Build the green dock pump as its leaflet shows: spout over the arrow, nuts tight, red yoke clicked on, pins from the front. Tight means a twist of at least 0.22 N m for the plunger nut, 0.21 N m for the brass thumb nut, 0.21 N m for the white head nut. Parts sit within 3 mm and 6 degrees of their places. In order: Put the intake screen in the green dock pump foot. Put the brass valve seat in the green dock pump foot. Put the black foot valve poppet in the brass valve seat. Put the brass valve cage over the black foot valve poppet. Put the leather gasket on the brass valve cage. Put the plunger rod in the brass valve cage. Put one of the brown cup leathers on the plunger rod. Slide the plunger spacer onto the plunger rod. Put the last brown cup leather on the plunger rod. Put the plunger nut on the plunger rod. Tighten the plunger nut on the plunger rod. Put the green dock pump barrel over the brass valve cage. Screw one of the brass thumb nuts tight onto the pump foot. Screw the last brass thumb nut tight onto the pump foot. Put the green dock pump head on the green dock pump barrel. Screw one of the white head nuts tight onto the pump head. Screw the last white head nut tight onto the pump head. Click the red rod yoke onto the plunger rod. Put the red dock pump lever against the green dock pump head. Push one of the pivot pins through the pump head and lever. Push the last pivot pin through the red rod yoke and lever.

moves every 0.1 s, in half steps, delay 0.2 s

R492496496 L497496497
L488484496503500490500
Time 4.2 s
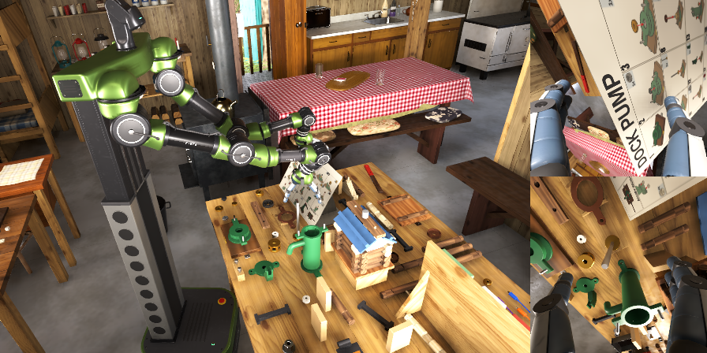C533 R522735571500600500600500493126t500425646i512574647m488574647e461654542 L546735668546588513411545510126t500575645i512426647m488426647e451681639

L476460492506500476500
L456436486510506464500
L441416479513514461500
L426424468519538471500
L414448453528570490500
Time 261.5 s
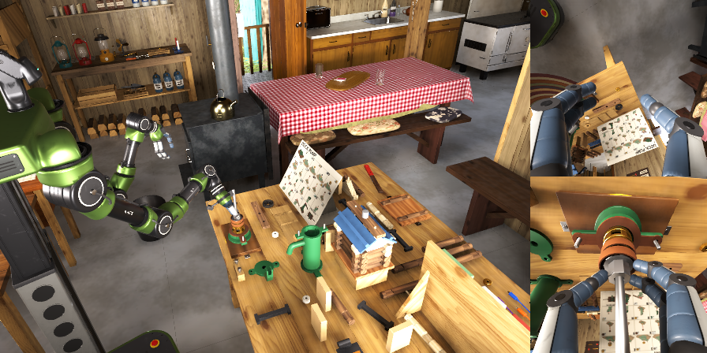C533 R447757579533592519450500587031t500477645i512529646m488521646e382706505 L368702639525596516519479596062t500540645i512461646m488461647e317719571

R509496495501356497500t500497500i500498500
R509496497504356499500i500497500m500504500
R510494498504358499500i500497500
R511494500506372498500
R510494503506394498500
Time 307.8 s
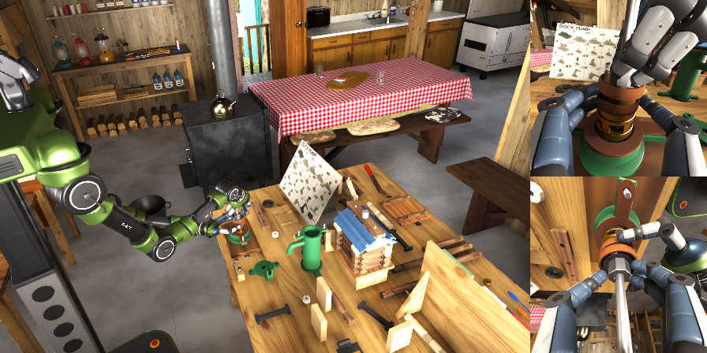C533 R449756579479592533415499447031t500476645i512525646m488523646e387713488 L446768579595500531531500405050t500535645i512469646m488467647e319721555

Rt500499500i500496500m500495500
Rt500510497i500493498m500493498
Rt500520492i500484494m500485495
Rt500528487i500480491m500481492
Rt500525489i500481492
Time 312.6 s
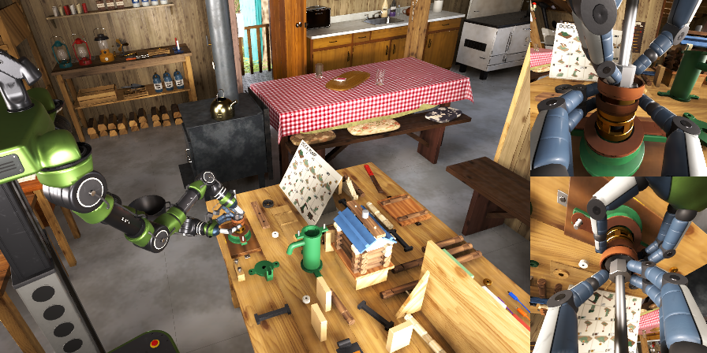C533 R448756579523592531420500560027t500477645i512521647m488522647e380712496 L446768579595500531531499405050t500534645i512468646m488466646e319721555

R506500498502374499500i500506500m500503500
R506500500502376499500i500506501
R506500500503388497500t500499501i500506501
R506500500503406497500i500506501
R506500498503436497500i500506501
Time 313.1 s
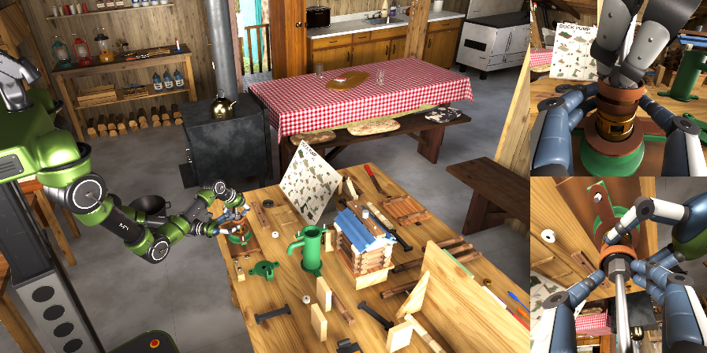C533 R448756579494593537401499487036t500472645i512525646m488527647e382715487 L446768579595500531531499405050t500534645i512468646m488466646e319721555

hold
Lt500482496i500511498
hold
hold
hold
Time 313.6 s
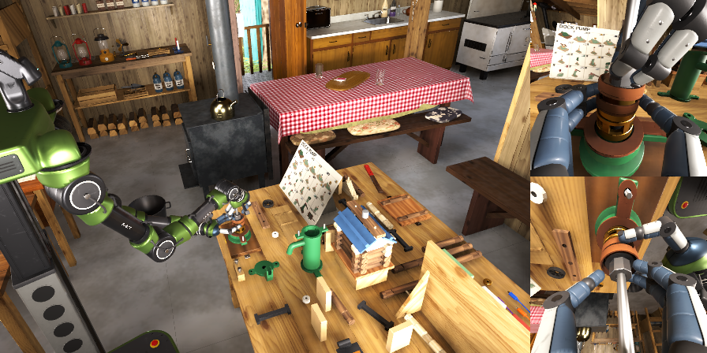C533 R449756579480592533415501447039t500472646i512528646m488527647e387713488 L446768579595500531531499405050t500534645i512468646m488467646e319721555

Rt500505500i500499501m500496500
Rt500506500i500490501m500495500
Rt500506500i500489501m500495500
Rt500506500i500495500m500495500
Rt500505500m500495500
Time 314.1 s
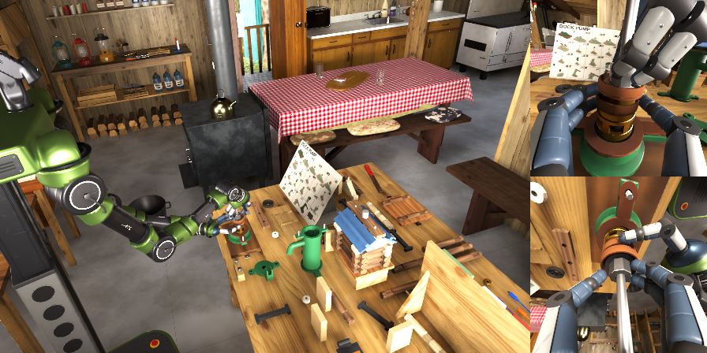C533 R449756579480592533415501447030t500476646i512523647m488524647e387713488 L446768579595500531531499405050t500534645i512468646m488467646e319721555

Rt500502499i500497499m500499500
Rt500508497i500490497m500494498
Rt500516494i500484495m500488496
Rt500519492i500483494m500486495
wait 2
Rt500517493
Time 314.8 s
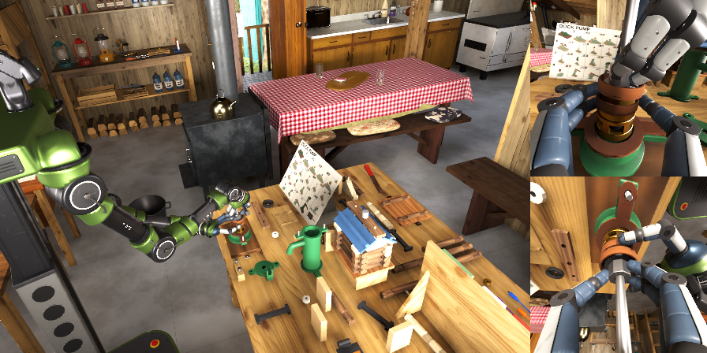C533 R449757579480592532415500447022t500481645i512519647m488520646e387713487 L446768579595500531531499405050t500534645i512468646m488467646e319721555

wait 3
R497498499500504500500
R496498500500508500500
R495498498500516500500
R495498498500524500500
R497498497502534499500
R497498497502542499500
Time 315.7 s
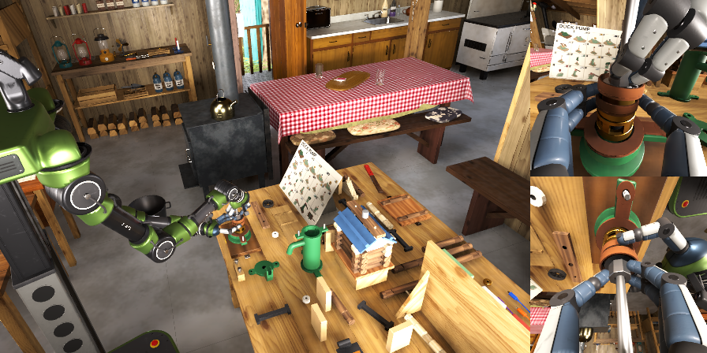C533 R449757579481592533413500451022t500481645i512519647m488520646e387714487 L446768579595500531531499405050t500534645i512468646m488467646e319721555

R495498498502546499500
R495498498500548500500
R495498498500550500500
R495498498500550500500
R495498498501550497500
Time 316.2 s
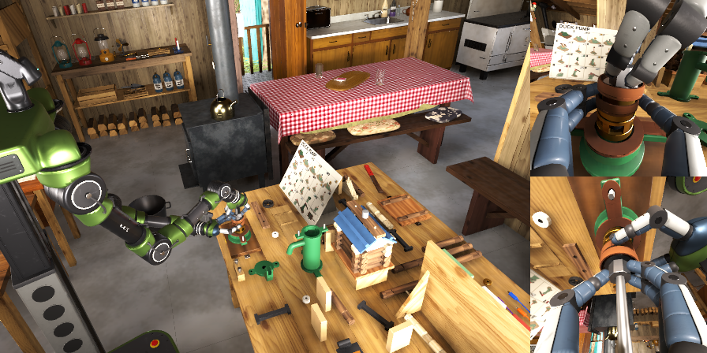C533 R449757579491592537403500476022t500481645i512519647m488520646e383715486 L446768579595500531531499405050t500534645i512468646m488467646e319721555

R495498498499550498500
R495498498499550498500
R495498498500550500500
R497498497502550499500
R497498497500548500500
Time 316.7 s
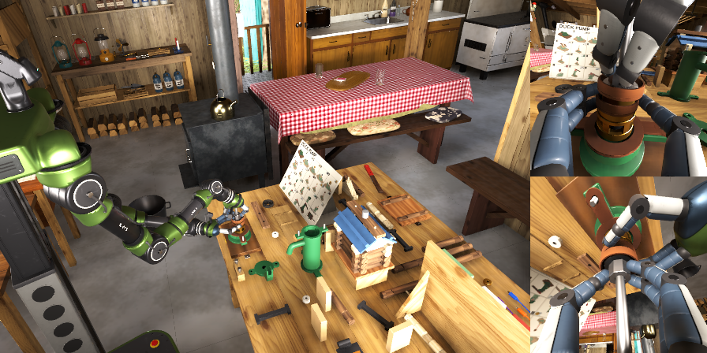C533 R448757579504592538400500510022t500481645i512519647m488520646e380716487 L446768579595500531531499405050t500534645i512468646m488467646e319721555

R495498498499548498500
R496498500499548498500
R496498500499550498500
R496498500500550500500
R496498500500550500500
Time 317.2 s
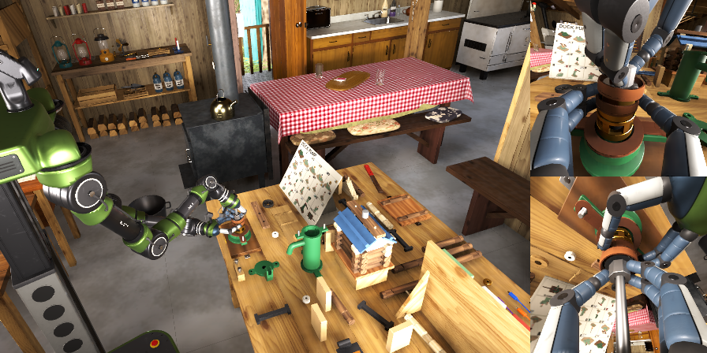C533 R448757579516592535409500541021t500481645i512519646m488520646e379714491 L446768579595500531531499405050t500534645i512468646m488467646e319721555

R497496499499548498500
R497496499499534498500
R497496499499520498500i500484495m500486495
hold
hold
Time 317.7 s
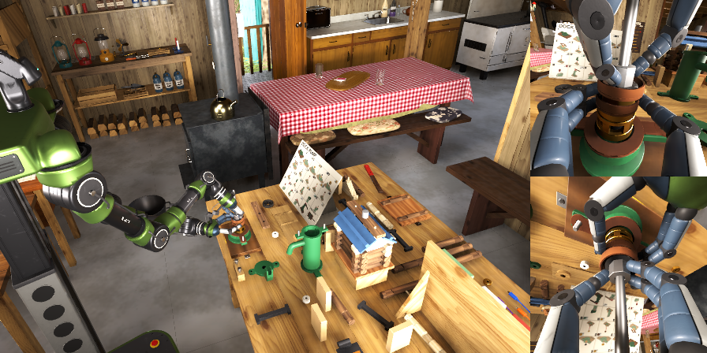C533 R448757579526592529425501566021t500481645i512519646m488520646e380711497 L446768579595500530530499405050t500534645i512468646m488467646e319721555

hold
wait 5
R499494498500500500500t500509497i500492498m500493498 Li500513497
R499492498500496500500t500499500i500499500m500499500
R501492497500490500500t500499500i500501500m500501500
R500492496500478500500t500498500i500503500m500503500
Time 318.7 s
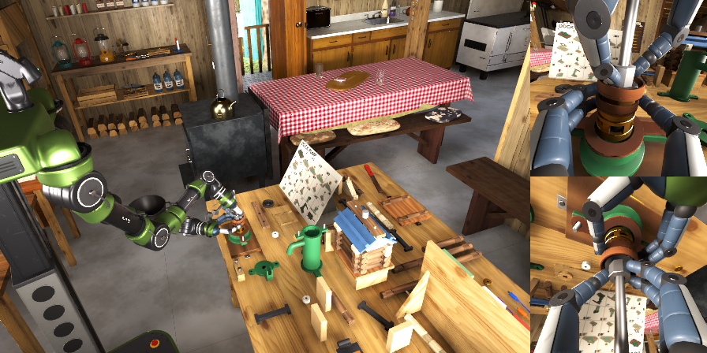C533 R448757579526592528426501567022t500480645i512519646m488520646e380711498 L446768579595500530530499405050t500534645i512468646m488467646e319721555

R500496496500448500500t500497500i500505500m500504500
R500496496500416500500t500494500i500508500m500506500
R503500497500392500500i500507500m500505500
R506500498502380499500t500496500i500504500m500503500
R507500497502374499500i500503500
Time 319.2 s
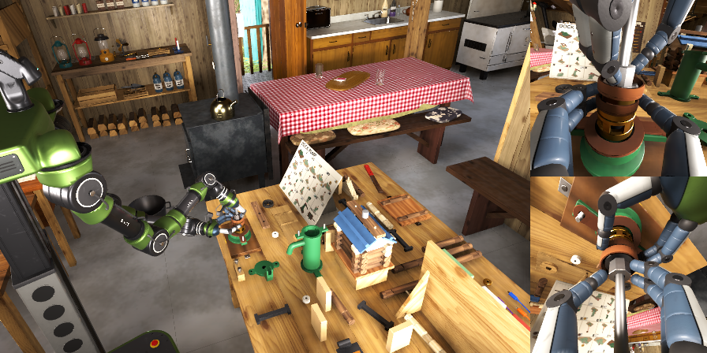C533 R448756579513593535407500536035t500474645i512525646m488526647e380714492 L446768579595500531531499405050t500534645i512468646m488467646e319721555

R507500497502376499500
R508500499502388499500i500503500
R506500500504406499500
R504500500504438499500i500503501
Ri500503501
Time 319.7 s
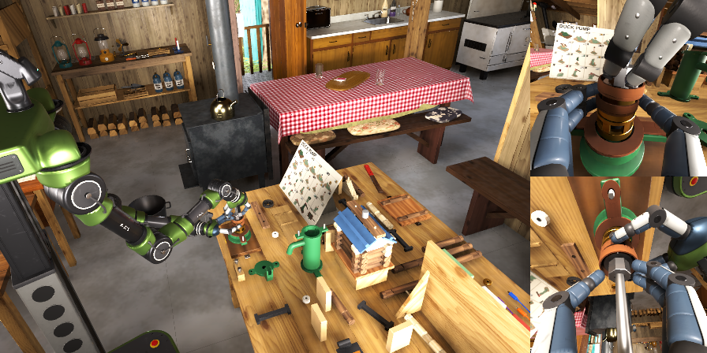C533 R449756579486593535406499465038t500472645i512526646m488527647e384715487 L446768579595500531531499405050t500534645i512468646m488467646e319721555

R497500499502486499500i500503501
R497500497
hold
hold
Rt500504500i500498501m500495500
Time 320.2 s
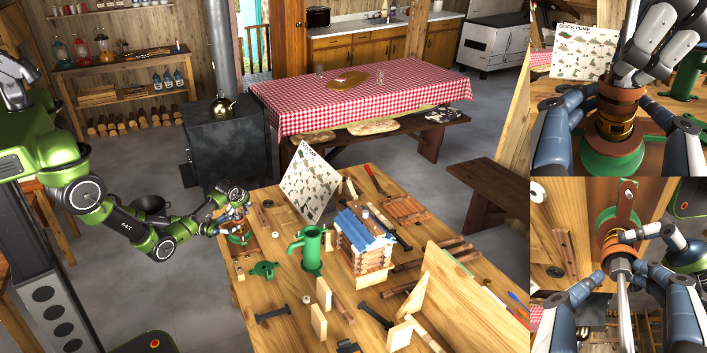C533 R449756579480592533415500447038t500472645i512528646m488527647e387713488 L446768579595500531531499405050t500534645i512468646m488467646e319721555

Rt500510500i500490501
Rt500505500i500490500m500495500
Rt500505500i500494500m500495500
Rt500499500m500495500
Rt500505499i500495499m500497499
Rt500514495i500488496m500491497
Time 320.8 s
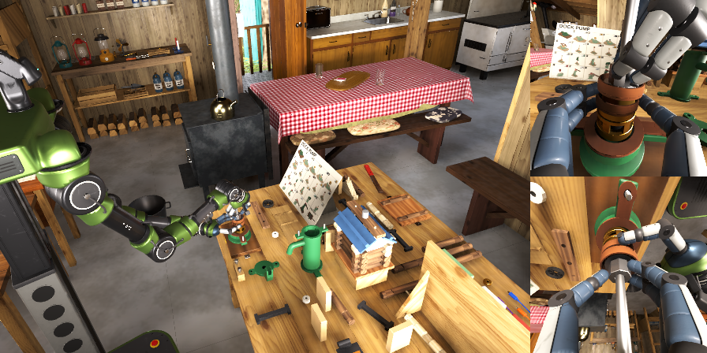C533 R449756579480592533415500447026t500478646i512520647m488521647e387713487 L446768579595500531531499405050t500534645i512468646m488467646e319721555

Rt500518493i500486495m500489496
Rt500516494
hold
Rt500514495
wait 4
R497498499500504500500
R497498499500508500500
R497498497500516500500
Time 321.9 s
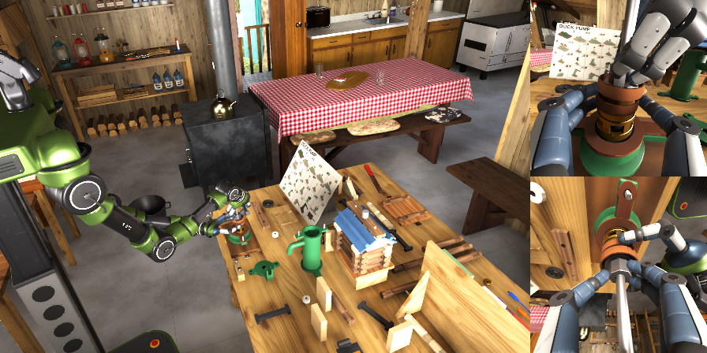C533 R449756579480592533415500447023t500480645i512519647m488520646e387713487 L446768579595500531531499405050t500534645i512468646m488467646e319721555

R497498497500524500500
R497498497500534500500
R497498497502542499500t500516494i500485495m500488496
R495496498502546499500
R495496498501548497500
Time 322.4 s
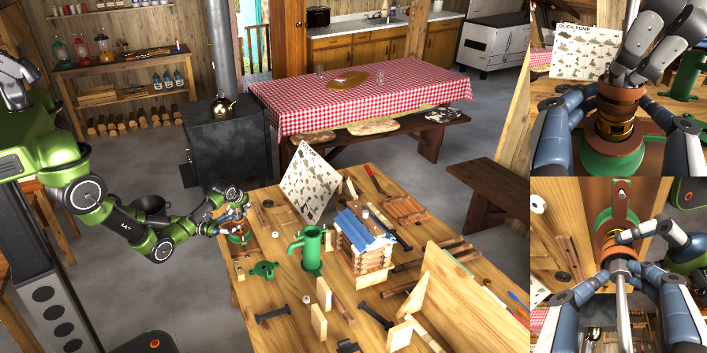C533 R449757579484592535409500459023t500480645i512519647m488520646e386714487 L446768579595500531531499405050t500534645i512468646m488467646e319721555

R495496498499548498500
R495498498499550498500t500518493i500484494m500486495
R497498497500550500500t500519493i500483494
R495496498500550500500t500520492m500485495
R496496500500550500500t500519492
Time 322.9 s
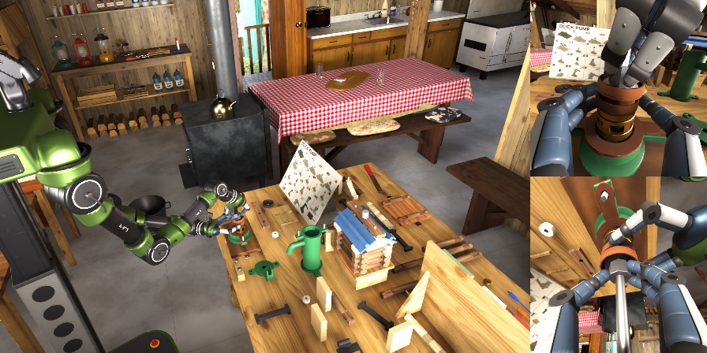C533 R449757579496592538401500490022t500480645i512518646m488520646e382715486 L446768579595500531531499405050t500534645i512468646m488467646e319721555

R496496500499548498500i500486495
R497496499501540497500
R497496499501530497500t500518493i500487495m500486495
R497496499500522500500 Lt500484497
R498496501500518500500
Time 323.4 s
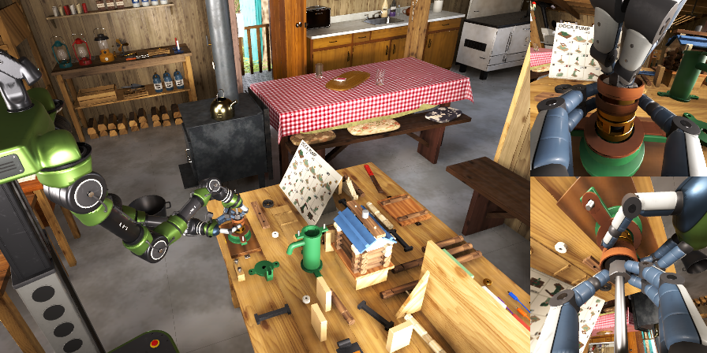C533 R448757578508592538402501520021t500480645i512516646m488520646e380715488 L446768579595500530530499405050t500533644i512468646m488466646e319721555

R498496501500518500500
R498496501500518500500
R497496499500518500500t500517494i500488496
R497496499500518500500
R497496499500516500500
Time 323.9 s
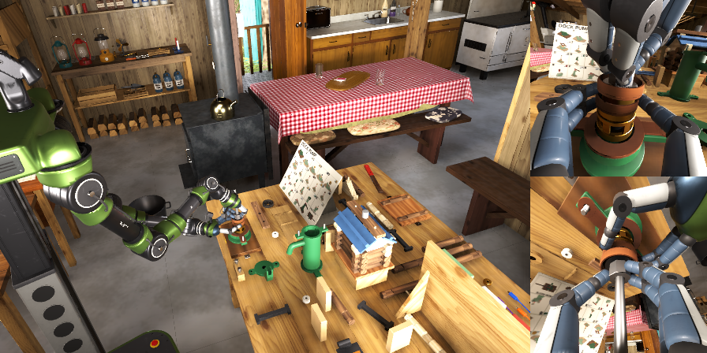C533 R448757578513592536405501532021t500480645i512516646m488520646e379715490 L446768579595500530530499405050t500533645i512467646m488466646e319721555

R498498501500516500500t500516494i500489496
R498498501500516500500
R498498501500518500500m500486495
R497496499500518500500i500490496
R497498499502518499500
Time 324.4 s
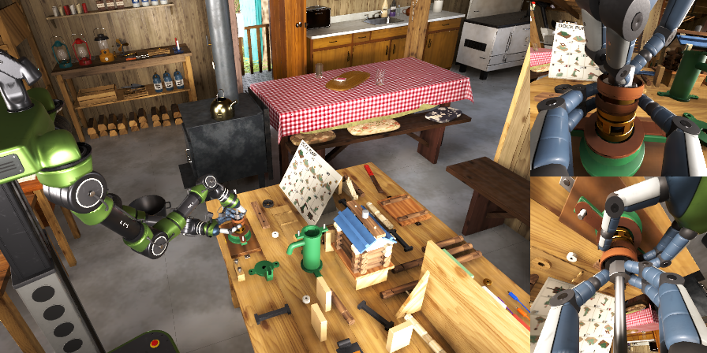C533 R448756578517592535409500542021t500480645i512516646m488520646e379714492 L446768579595500530530499405050t500533645i512467646m488466646e319721555

R497498499502518499500
R498498501499518498500
R498496501500518500500
R498496501500518500500
R498496501500526500500
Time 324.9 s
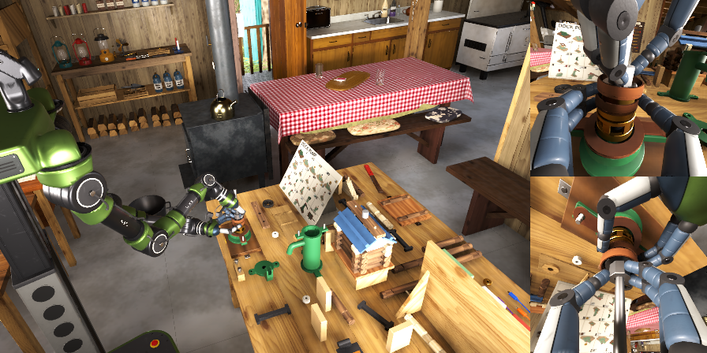C533 R448757578521592533415501552021t500480645i512516646m488521646e379713493 L447768579595500530530499405050t500533645i512467646m488466646e319721555

R498496501500534500500 Lt500485497i500514496
R498496501500530500500m500484495
hold
hold
Rt500517493i500490497m500484494
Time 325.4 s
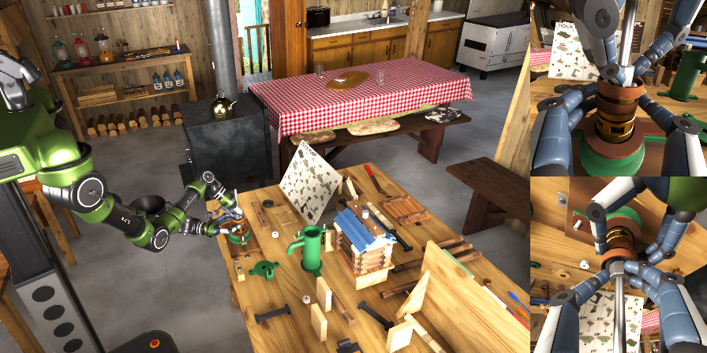C533 R448756578526592529424501565021t500480645i512516646m488521646e380711497 L447768579595500530530499405050t500533645i512467646m488466646e319721555

R499498498500500500500 L499498498500500500500
hold
hold
hold
hold
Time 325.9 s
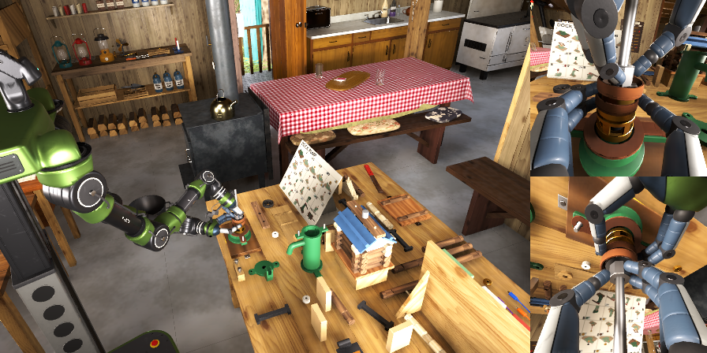C533 R448756578526592528425501566021t500480645i512516646m488521646e380711498 L447768579596500529529499404050t500533645i512467646m488466646e320721555

R499498498t500515494i500491497m500485495 L495496498502496499500
R497498499503500501500t500507498i500496499m500493498 L494494496504494499500
Rt500499500i500501500m500501500
Rt500498500i500502500m500502500
R500496500t500497500i500503500m500503500
Rt500497500i500504500m500503500
R499494498t500491500i500512500m500508500
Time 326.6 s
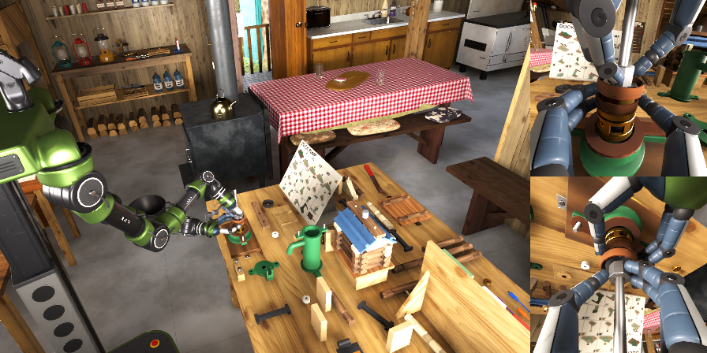C533 R448756578526592529425500566025t500478645i512517646m488523646e380711497 L446768579595500531531499405050t500533645i512467646m488466646e319721555

Rt500493500i500514500m500505500
R497494497m500504500
Rt500498500
Ri500502500
Ri500499500
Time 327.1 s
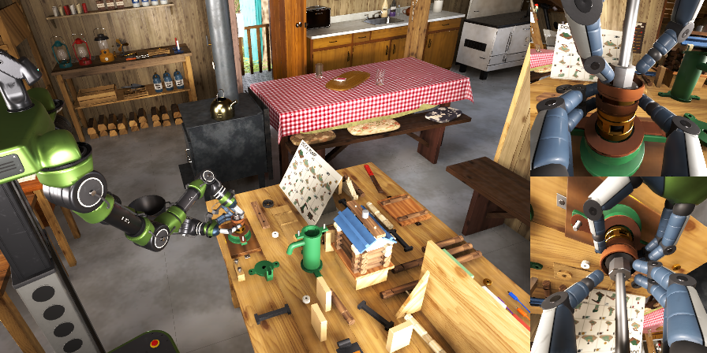C533 R448756579526592529425500566042t500470645i512530646m488529646e380711497 L446768579595500532532500405050t500534645i512468646m488466646e318721554

hold
R499498498i500498500
hold
L497496497
L495496498
hold
L493496498
L495496498
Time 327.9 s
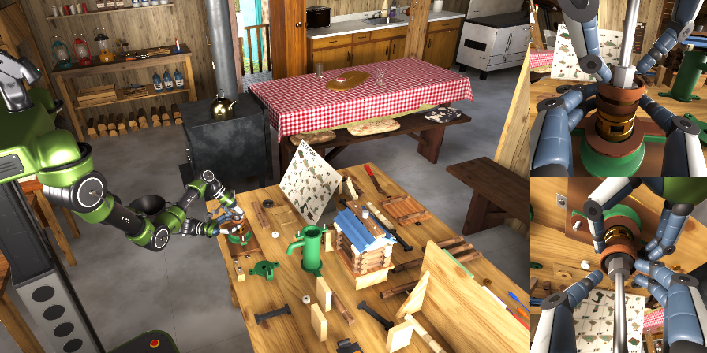C533 R448756579526592529425500566044t500469645i512530646m488530646e380711497 L446768579595500532532500405050t500534645i512468646m488466646e318722554

hold
hold
L497496497t500488498i500510498m500511498
Lt500496500i500504500m500504500
Lt500501500i500499500m500499500
Lt500502500i500498500m500498500
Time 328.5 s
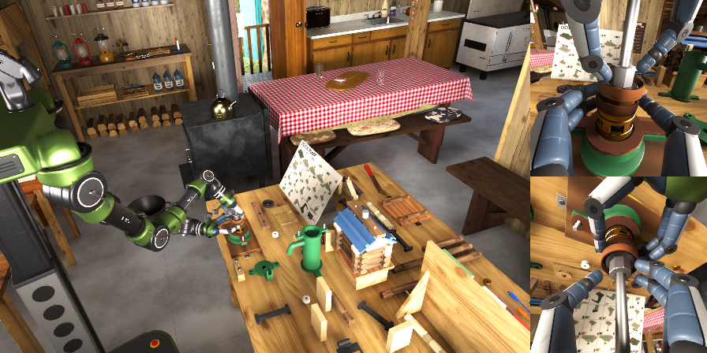C533 R448756579526592529425500566044t500469645i512530646m488530646e380711497 L446768579595500532532500405050t500534645i512468646m488466646e318722554

Lt500503500i500497500m500497500
Lt500504500i500496500m500496500
Lt500512500i500487500m500488500
Lt500512500i500486500m500485500
Li500489500m500490500
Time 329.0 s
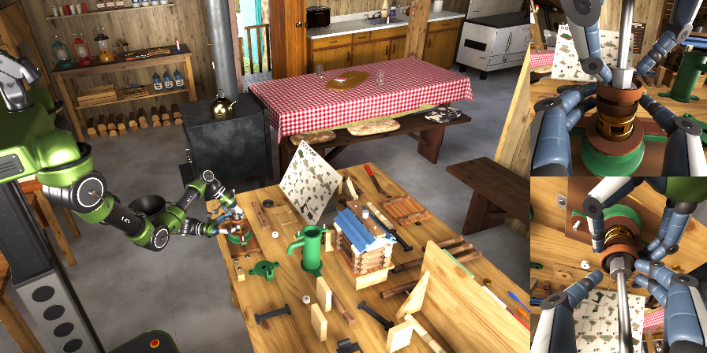C533 R448756579526592529425500566044t500469645i512530646m488530646e380711497 L446767579595499532532500405058t500538645i512464646m488462646e318722554

Li500496500m500497500
Lt500502500i500499500
hold
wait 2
R486474484t500491500i500508500m500509500 L466498489
R472448470t500482500i500517500m500517500 L434498478
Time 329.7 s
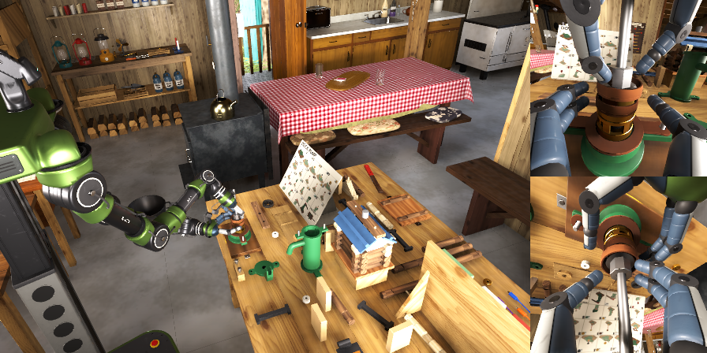C533 R448756579526592529425500566044t500469645i512530646m488530646e380711497 L445768579595499532532500405082t500550645i512451646m488451647e318722554

R457422452t500476500i500524500m500524500 L403496470506504500500
R451408437500502500500t500474500i500526500m500526500 L393484471516508496500
R472414412497504503500 L405464486544524492500
R503426388494508507500 L423444505574538485500
R543446369490510508500 L441430524599550485500
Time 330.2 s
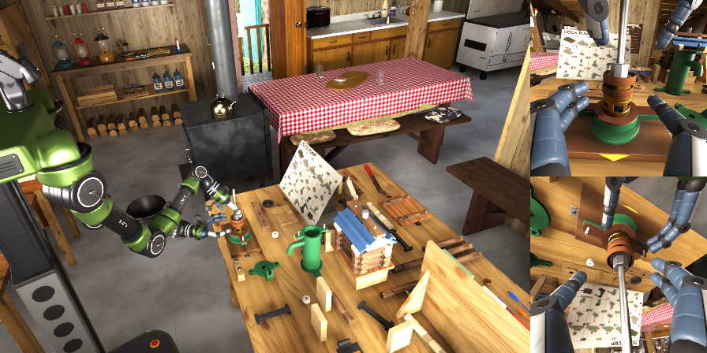C533 R442744572526592529425500567098t500442646i512557647m488557647e377714493 L432767575596498529529504404082t500550645i512451646m488451647e305724550

R572464360487514511500 L448426539614556485500
R589476356485516512500i500501500 L449422551622556489500
R597480355483520513500 L445420565625554492500
R600482356483520513500 L439420578626550496500
R601482358483522513500 L435418588627546497500
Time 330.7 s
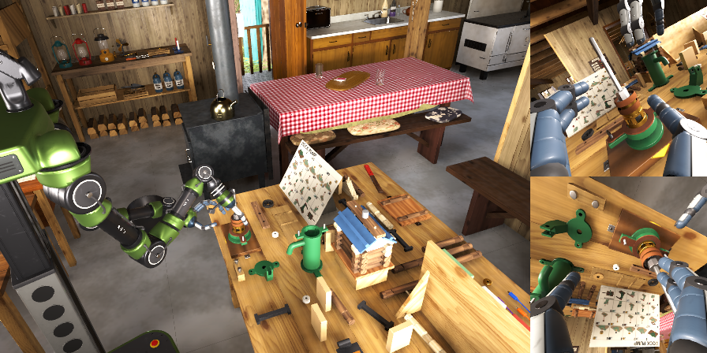C533 R452736547522595521431500572110t500436646i512563646m488563647e379717485 L421753579598482489503563422082t500550645i512451646m488451647e300724549

R603486357483522513500 L431418596630546500500
R603486357485524512500 L427416602629544503500
R603486357485524512500 L424414605631544507500
R600488356488524513500 L420414607629544509500
R599486354488524513500 L417412604629546514500
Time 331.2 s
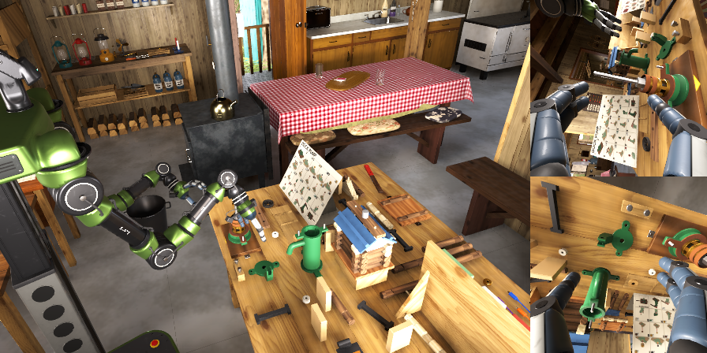C533 R472733519516598509442502581110t500436646i512563646m488563647e390715481 L408738596588508453489599498082t500550645i512451646m488451647e304724555

R597486353490524514500 L414412602627548519500
R594484352492524514500 L414412600625548526500
R589484356496524512500 L413412599623548531500
R582484365497522510500 L412410597621548538500
R570486378499520509500 L413410594617548544500
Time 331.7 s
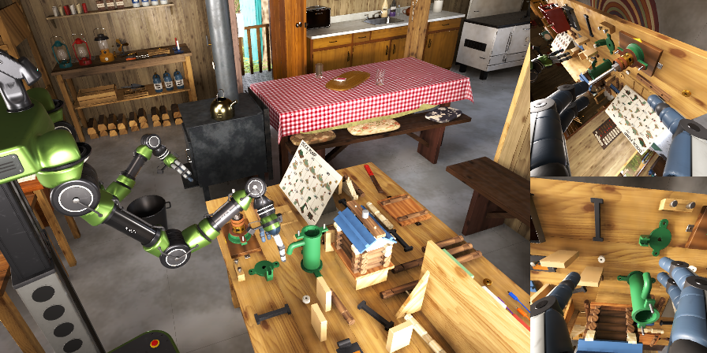C533 R491731492506600500455503589110t500436646i512563646m488563647e404709476 L391723615569558457492565576082t500550645i512451646m488451647e310722564

R558486397500516506500 L417412586606542550500
R544488417502514506500 L424418577594536551500
R529490446 L436430564577530546500
L449442551561524539500
R504496488 L466462534540516528500
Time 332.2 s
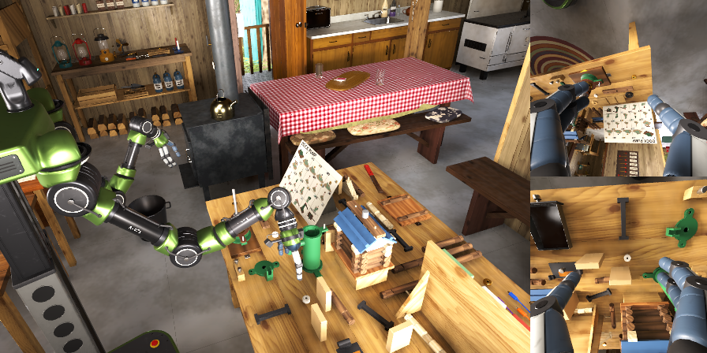C533 R504728470500600500466500594110t500436646i512563646m488563647e417702469 L375708633538592497510499600082t500550645i512451646m488451647e315720570

hold
L490490508
hold
hold
hold
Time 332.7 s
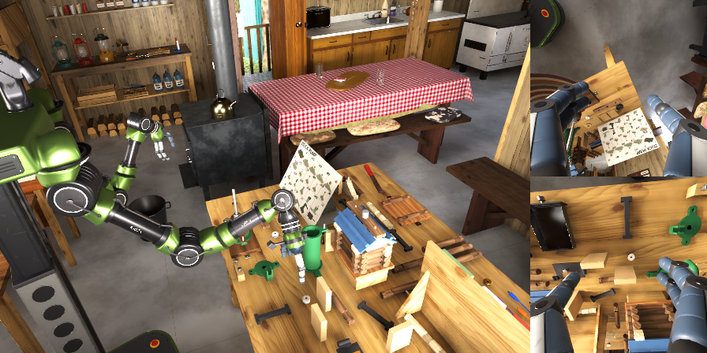C533 R505728468500600500468500595110t500436646i512563646m488563647e419700468 L369702639524596515520480596082t500550645i512451646m488451647e317719571

hold
hold
hold
R496500501
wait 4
B503504500
B509510500
B517517500
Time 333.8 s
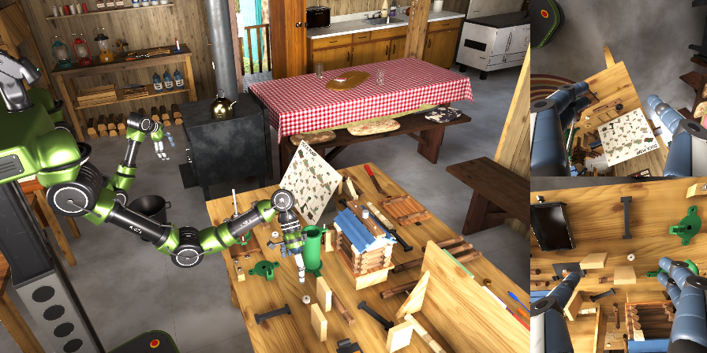C533 R505728468500600500468500595110t500436646i512563646m488563647e419701468 L369702639524596516520479596082t500550645i512451646m488451647e317719571

B524524500
B530531500
B536537500
B540542500
B544546499
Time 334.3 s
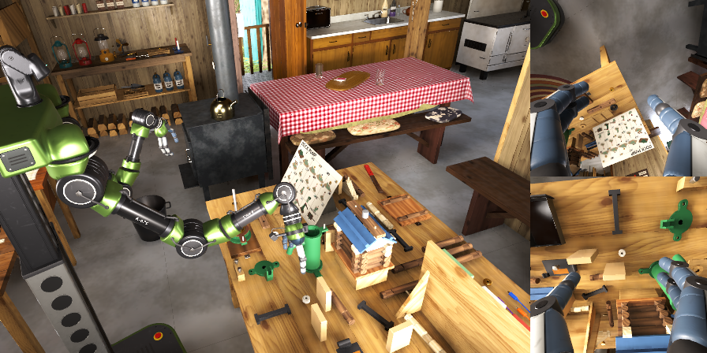C533 R508728481500600501468499595110t500436646i512563646m488563647e422700481 L372702652524596516520479596082t500550645i512451646m488451647e320719585

B547548499
B549550500
B550552500
B550552500
B549551500
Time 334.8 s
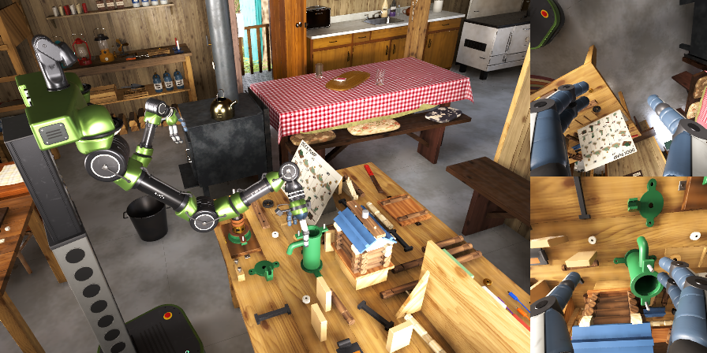C533 R514728514500600500468500595110t500436646i512563646m488563647e428700513 L378702684524596516520479596082t500550645i512451646m488451647e326719617

B546549500
B543545499
B540541500
B535536500
B529530500
